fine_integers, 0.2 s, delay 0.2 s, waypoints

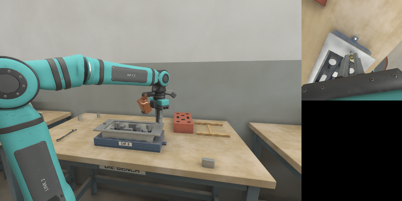R 462 -235 135, -1 0 -100, -66 -75 0, 12. Camera -264 -402 408, 94 27 -21, 28 -96 -1
46229,-23493,13504,29383,-11103,-89,1207

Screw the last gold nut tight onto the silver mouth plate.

46346,-23453,12602,29311,-11285,-66,2
